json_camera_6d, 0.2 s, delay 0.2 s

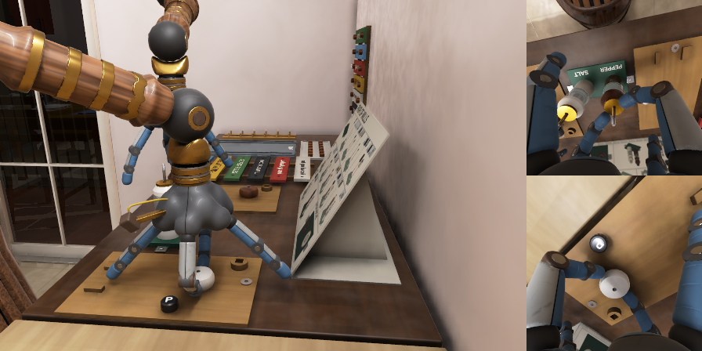R -109 180 678, 2 96 30, 2 -30 96, 50, tips 0 -35 165, 146 0 157, 0 35 164, -145 0 158. L -194 -12 915, 1 95 30, -48 -25 84, 28, tips 0 24 162, 116 0 177, 0 -24 163, -124 0 174. Base. Camera 390, -1 -95 -30
{"right": {"position": [-0.109, 0.180, 0.678], "rotation": [-1.000, 0.013, 0.027, 0.022, -0.296, 0.955], "gripper": 0.050, "thumb": [0.000, -0.035, 0.165], "index": [0.146, 0.000, 0.157], "middle": [0.000, 0.035, 0.164], "ring": [-0.145, 0.000, 0.158]}, "left": {"position": [-0.194, -0.012, 0.915], "rotation": [-0.878, 0.155, -0.453, -0.479, -0.254, 0.840], "gripper": 0.028, "thumb": [0.000, 0.024, 0.162], "index": [0.116, 0.000, 0.177], "middle": [0.000, -0.024, 0.163], "ring": [-0.124, 0.000, 0.174]}, "base": [0.000, 0.000, 0.000]}

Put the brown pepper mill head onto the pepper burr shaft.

{"right": {"position": [-0.109, 0.180, 0.678], "rotation": [-1.000, 0.013, 0.027, 0.022, -0.296, 0.955], "gripper": 0.033, "thumb": [0.000, -0.033, 0.167], "index": [0.141, 0.000, 0.162], "middle": [0.000, 0.027, 0.161], "ring": [-0.140, 0.000, 0.162]}, "left": {"position": [-0.194, -0.037, 0.907], "rotation": [-0.878, 0.155, -0.453, -0.479, -0.254, 0.840], "gripper": 0.046, "thumb": [0.000, 0.034, 0.164], "index": [0.131, 0.000, 0.169], "middle": [0.000, -0.035, 0.165], "ring": [-0.135, 0.000, 0.167]}, "base": [0.000, 0.000, 0.000]}
